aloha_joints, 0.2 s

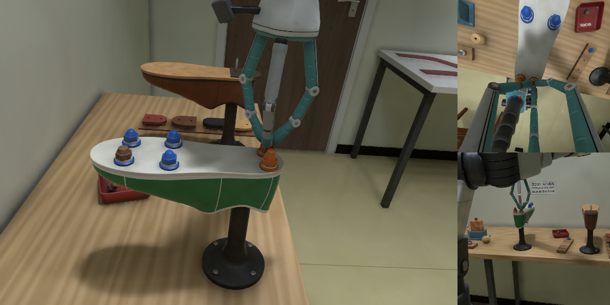R joints 109 45 -101 97 -79 90 -16, 520 -160 243, -1 0 -100, -40 -92 0, 6, tips 0 -9 198, 8 4 199, -8 6 199. Torso joints 329. Camera 663 265 477, -17 -84 -51, -98 15 9
[1.909, 0.786, -1.762, 1.694, -1.373, 1.566, -0.274, 0.04, 0.000, -0.009, 0.198, 0.008, 0.004, 0.199, -0.008, 0.006, 0.199, 0.329]

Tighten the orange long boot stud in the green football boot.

[1.923, 0.786, -1.784, 1.695, -1.361, 1.550, 0.324, 0.04, 0.000, 0.004, 0.193, -0.012, -0.004, 0.190, 0.009, -0.009, 0.190, 0.329]
